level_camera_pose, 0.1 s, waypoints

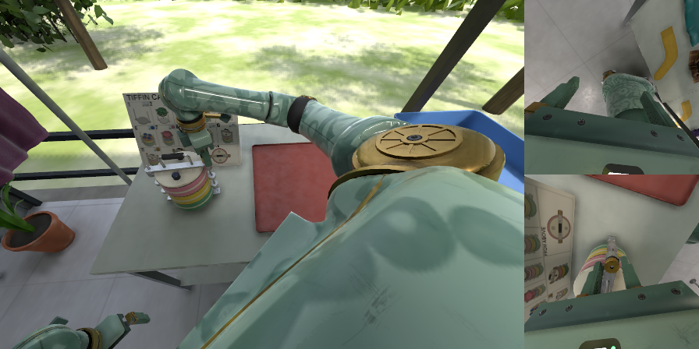R -176 395 378, 0 100 0, 52 0 -85, 32. L -357 617 -58, 0 100 0, 65 0 76, 110. Base. Head -50 52. Camera 1386, 0 78 62, 100 0 0
R456599345500600500552500415032 L411654235500600500565500576110 B500500500 E500500

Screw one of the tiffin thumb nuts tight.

R456599344500600500567501426032 B499500500
